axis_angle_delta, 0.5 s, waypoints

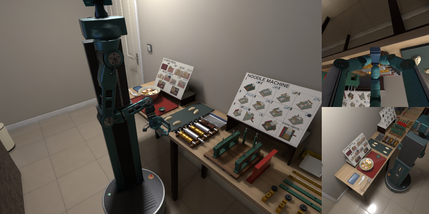R 147 260 75, 16 57 -81, -73 62 29, 17, tips 0 -18 152, 16 9 152, -12 7 150. Base. Camera 1027 -169 836, -79 36 -50, 43 90 -5

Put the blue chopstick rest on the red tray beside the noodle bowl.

position: 0.1 0.0 0.0; rotation: -0.04 0.98 0.18 0.1; gripper: 1.3; thumb: 0.0 0.2 -0.1; index: -0.3 -0.3 -0.1; middle: 0.0 0.0 0.0
base: -6.5 0.0 -0.9
